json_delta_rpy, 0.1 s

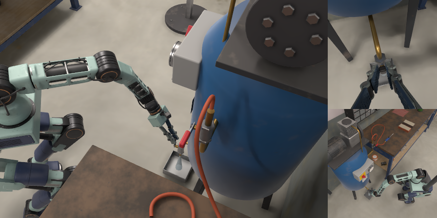R 654 27 292, 42 -44 -80, -62 -78 10, 19. Camera 415 -769 1628, 14 59 -80, 98 -20 2

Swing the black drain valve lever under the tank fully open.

{"arm": {"position": {"x": -0.9, "y": -2.0, "z": -4.0}, "rotation": {"roll": -0.3, "pitch": -0.2, "yaw": -0.3}, "grip": 0.36}}
